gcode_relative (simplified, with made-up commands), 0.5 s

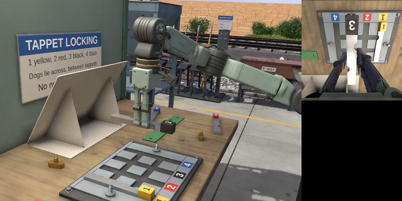R 756 316 171, 1 0 -100, 26 96 0, 26. Base. Camera 617 1097 453, 15 -95 -28, -98 -17 5

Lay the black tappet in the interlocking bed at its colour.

G91 G1 X-5.6 Y-1.5 Z-70.3 A0.0 B0.0 C0.0 S0.0
